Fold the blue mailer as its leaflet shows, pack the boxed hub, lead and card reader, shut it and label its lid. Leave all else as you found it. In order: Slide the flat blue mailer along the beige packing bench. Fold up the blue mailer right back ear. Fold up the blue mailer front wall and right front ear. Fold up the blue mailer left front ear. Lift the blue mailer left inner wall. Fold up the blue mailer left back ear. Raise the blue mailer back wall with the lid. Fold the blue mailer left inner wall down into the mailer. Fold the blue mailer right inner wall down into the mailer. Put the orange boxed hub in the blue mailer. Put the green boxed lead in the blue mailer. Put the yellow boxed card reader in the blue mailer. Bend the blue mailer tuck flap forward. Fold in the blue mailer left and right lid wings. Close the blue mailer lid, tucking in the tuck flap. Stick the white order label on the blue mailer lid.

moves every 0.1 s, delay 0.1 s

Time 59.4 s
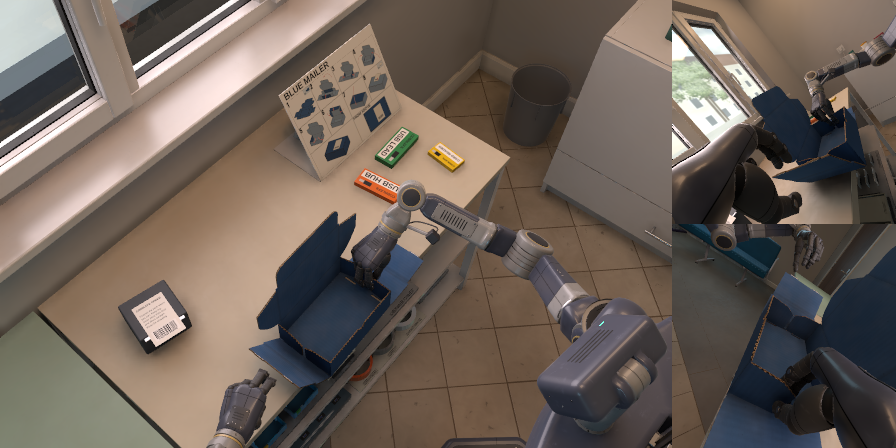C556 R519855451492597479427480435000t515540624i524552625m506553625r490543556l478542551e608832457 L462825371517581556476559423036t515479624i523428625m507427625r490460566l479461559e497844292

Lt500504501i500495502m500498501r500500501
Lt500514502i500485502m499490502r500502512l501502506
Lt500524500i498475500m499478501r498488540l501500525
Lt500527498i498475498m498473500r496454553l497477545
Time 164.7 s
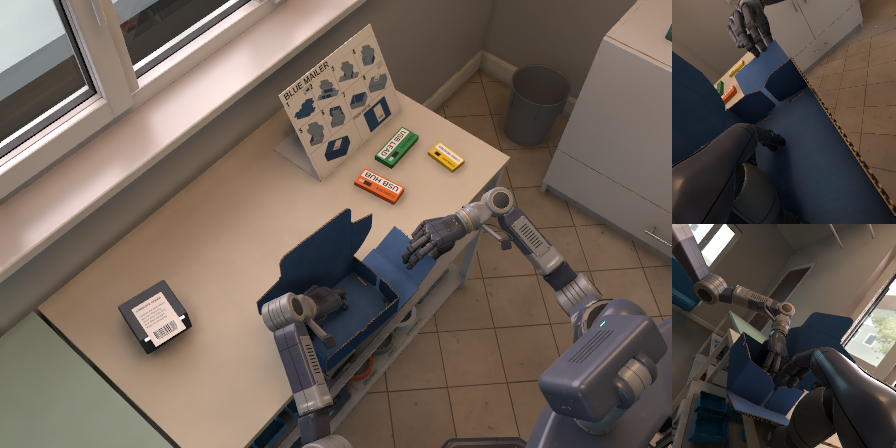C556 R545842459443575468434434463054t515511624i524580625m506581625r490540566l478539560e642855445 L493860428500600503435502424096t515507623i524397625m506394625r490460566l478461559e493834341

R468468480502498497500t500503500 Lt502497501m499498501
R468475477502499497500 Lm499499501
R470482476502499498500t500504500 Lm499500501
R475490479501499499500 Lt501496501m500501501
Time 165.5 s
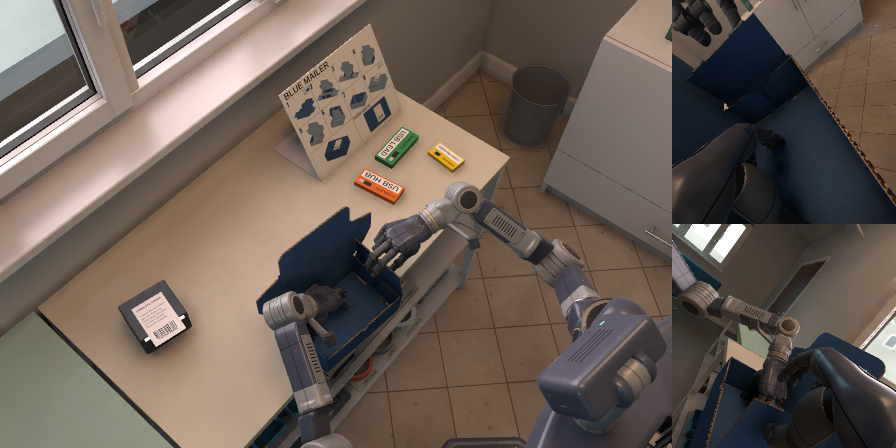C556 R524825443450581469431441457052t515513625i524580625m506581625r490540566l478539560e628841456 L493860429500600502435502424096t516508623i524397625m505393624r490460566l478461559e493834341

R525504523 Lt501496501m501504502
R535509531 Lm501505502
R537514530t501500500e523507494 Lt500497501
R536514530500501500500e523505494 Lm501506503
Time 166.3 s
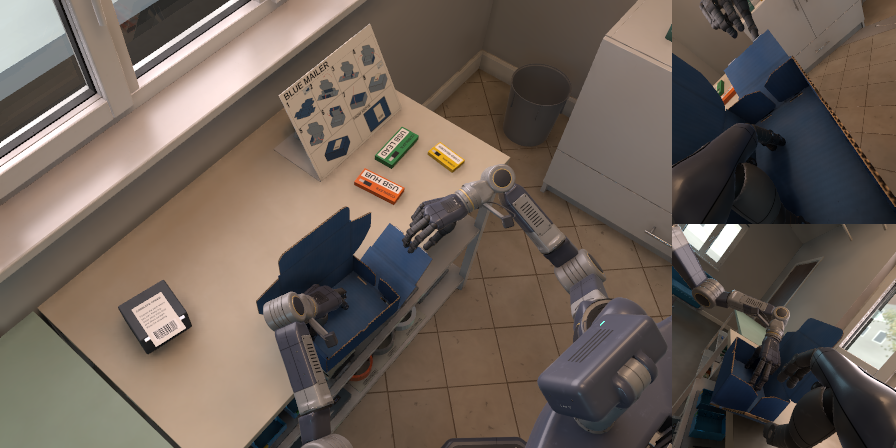C556 R548832465447580470431439461052t515514625i524580625m506581625r490540566l478539560e642845452 L493860429500600503435502424096t516509623i524397625m506394625r490460566l478461559e493834341

R520527524499505502500e509512489 Lm501508502
R511540514499505502500e506520483
R504547505499506502500e504525479 Lt499496501m501509503
R493535494499503502500 Lm501510503
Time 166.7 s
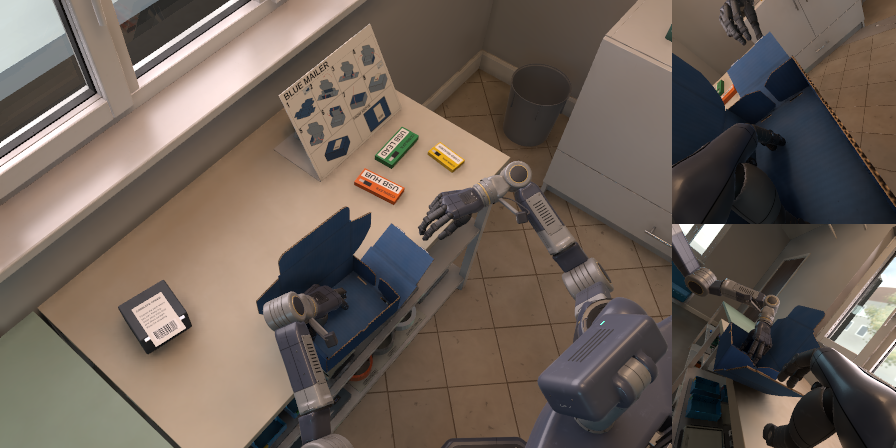C556 R557842477442577473430436468053t515513625i524581625m506581625r490540566l478539560e647850448 L493860429500600503435502424096t516509623i524397625m506394625r490460566l478461559e493834341

R480513483500499502500
R473495477499496503500 Lm502510502
R472487477498494504500
R473483479497492505500 Lm502510502
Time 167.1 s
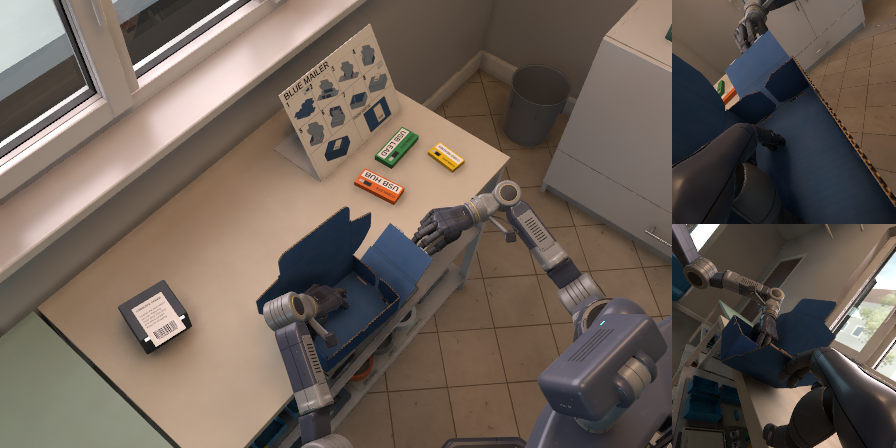C556 R550850471439574472433433469053t515513625i524581625m506581625r490540566l478539560e644857443 L493860429500600503435503424096t516510623i524397625m506395625r490460566l478461559e494834341

R474481480497491506500e482493510 Lm502511503
R473482480497490506500m500501500e481491511
R471486479497490505500 Lt498495501
R471491479498490503500 Lt498495501
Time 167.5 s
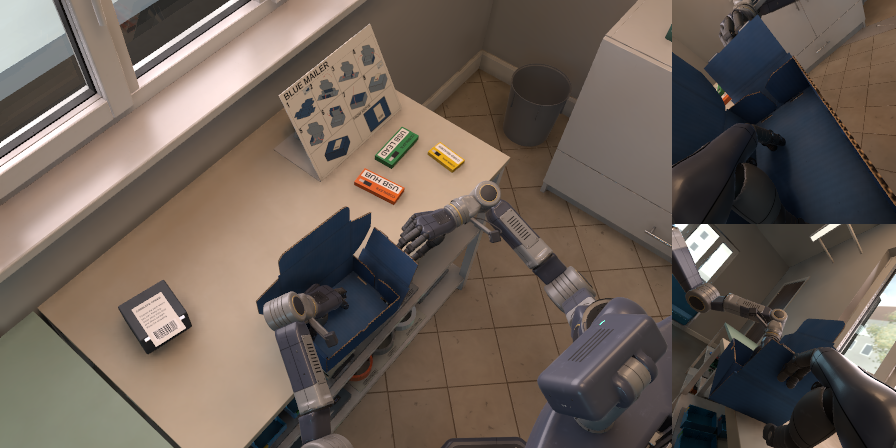C556 R539842462438568460443427464053t515513625i524581625m506580625r490540566l478539560e636854447 L493860429500600503435503424096t516510623i524397625m506395625r490460566l478461559e494834341

R472495479499491502500 Lm501512502
R475499480500493500500
R477504481501495499500
R481507484503497497500e489494504 Lm502512502
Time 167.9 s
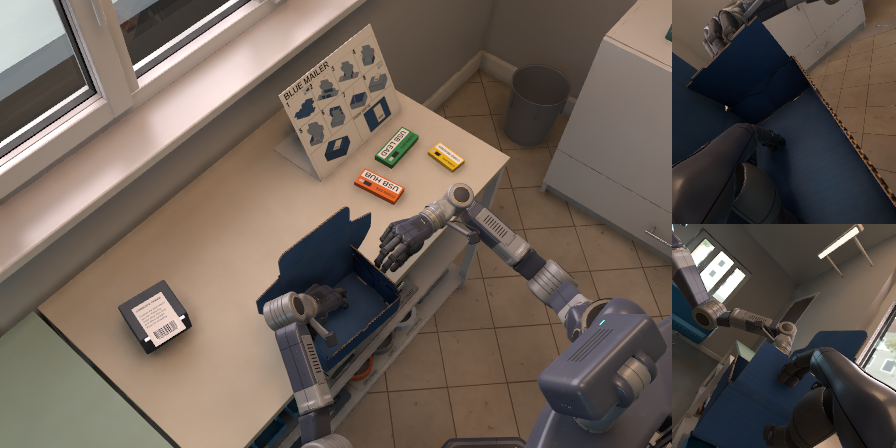C556 R526840451443566450450425457052t515513625i524578625m506582625r490540566l478539560e624851449 L493860429500600503435503424096t515510623i524397625m506396625r490460566l478461559e494834341

R485508488505498495500i500504500 Lt498495501
R490509492506499493500i500503500 Lm502512503
R493509494507500492500i500501500
R495508495508500491500
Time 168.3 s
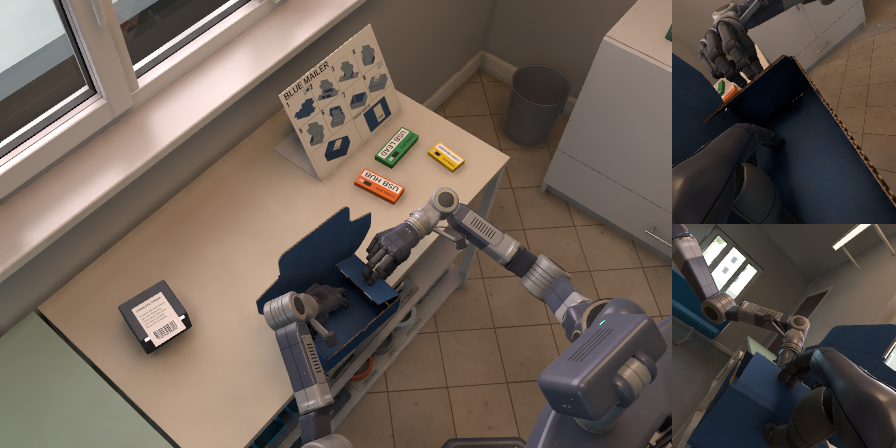C556 R521843447450573454446432451054t515512625i524582625m506581625r490540566l478539560e621847452 L493860429500600503436503424096t515510623i524397625m506396625r490460566l478461559e494834341

R495509495509500490500i500499500 Lm502513502
R496508496507500492500
hold
Rt501502500
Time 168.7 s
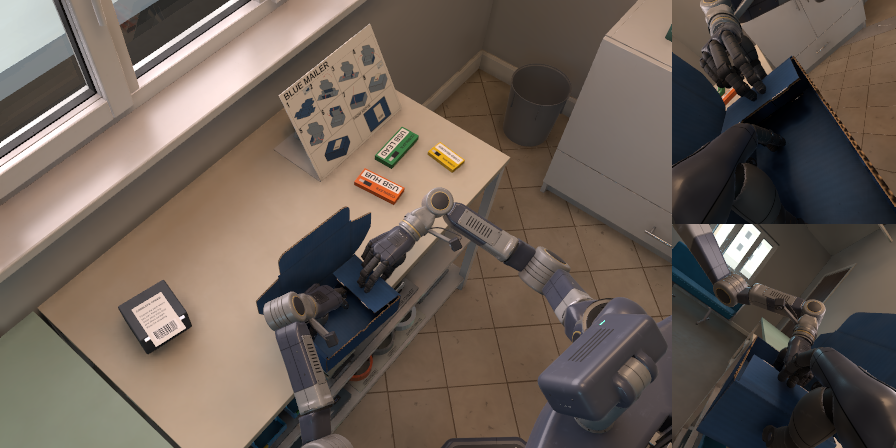C556 R520846446459583462439444444056t515511624i524581625m506582625r490540566l478539560e620844454 L493860429500600503436503424096t515510623i524397625m506396625r490460566l478461559e494834341

Rt501503500
Rt501501500i500499500 Lm502513502
R500503500502500497500t501508500i500496500m500496500
R501505502505501493500r500500498l501500499
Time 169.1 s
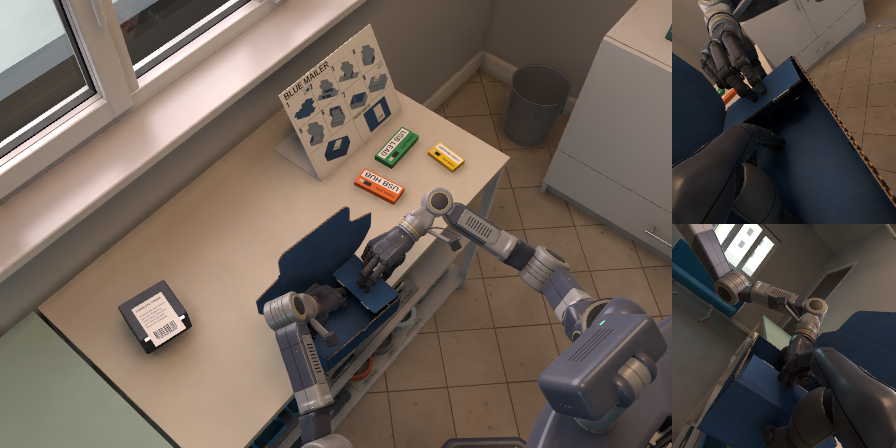C556 R520846447460584463438446443054t515512624i524580625m506582625r490540566l478539560e620843454 L493860429500600503436503424096t515510623i524397625m506396625r490460566l478461559e494834341

R501506502508501491500i500496500m500495499l501500498 Lm501514502
R500505500509501490500t500506500i499495500m500494499r500500498e499483509
R500506499508501491500t500505499
R500506500506500493500t500506499m500495500
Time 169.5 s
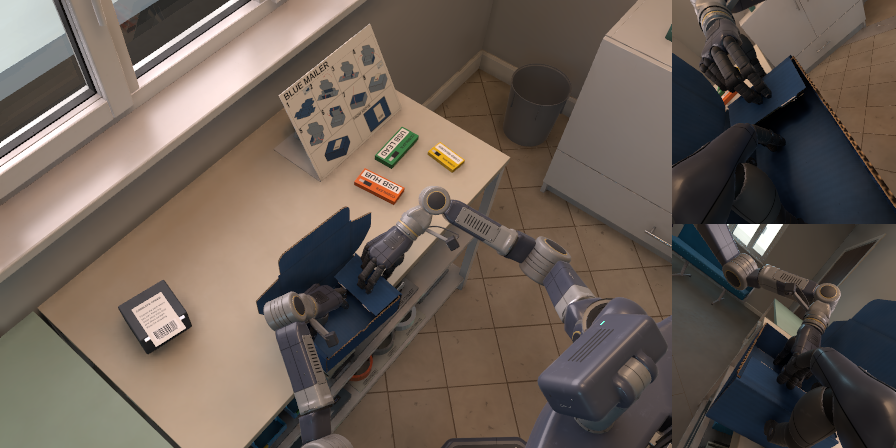C556 R521848447470592473432460439045t515517625i524576625m506578625r490540564l479539558e620839457 L493860429500600503436503424096t515510623i524397625m506396625r490460566l478461559e494834341

R500505500505500494500i500497499
R500504500505501494500r500501499
R500504501505501494500i500497500 Lm502515503
R501504501505501494500
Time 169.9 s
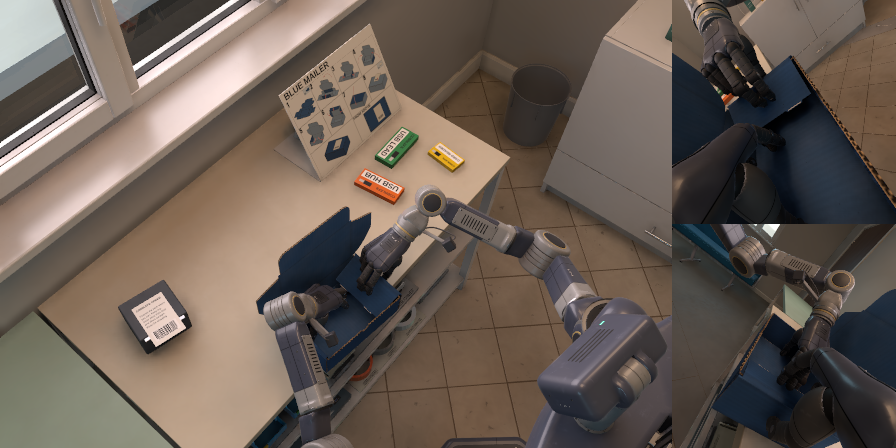C556 R521849448479596482428472436040t515521624i524575625m506577625r490541563l479539558e618834459 L493860429500600503435503424096t515510623i524397625m506396625r490460566l478461559e494834341

R501504501505501494500
R501503502504501495500
R501503502503501496500l500500499 Lm502516502
R502503502503501497500
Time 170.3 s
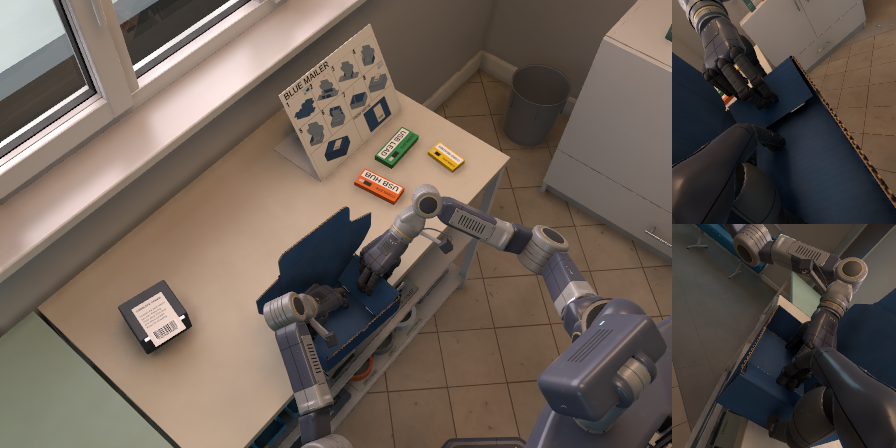C556 R522850448485598488426481436038t515522624i524575625m506576625r490541563l479539557e617831460 L493860429500600503436503424096t515510623i524397625m506396625r490460566l478461559e494834341

R502502502502500498500
R502502503500499500500t500504500i500495500m500495500
R502501503498498501500
R502501503497498502500i500495499m500495499
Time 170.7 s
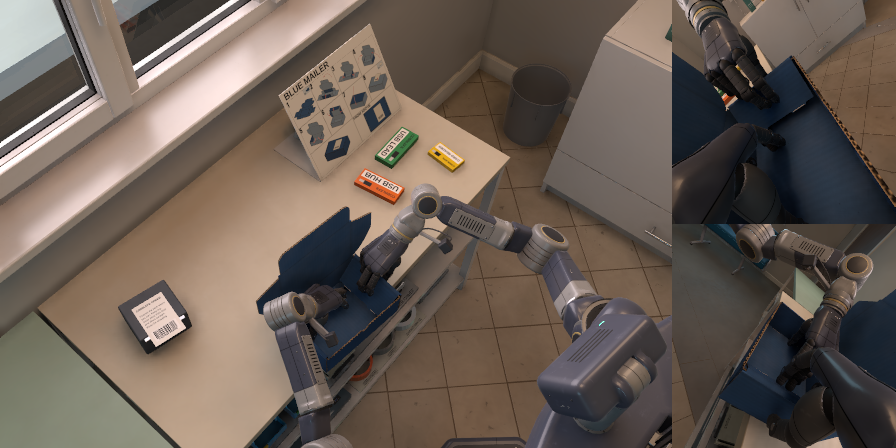C556 R522851449486598488426482435035t515524624i524575626m507575625r490541563l479539557e617830460 L493860429500600503436503424096t515510623i524397625m506396625r490460566l478461559e494834341

R502500503498498502500t500501500 Lm502517502
R503500503498498502500
R503500503498498503500
R502500503497498503500 Lm502517501
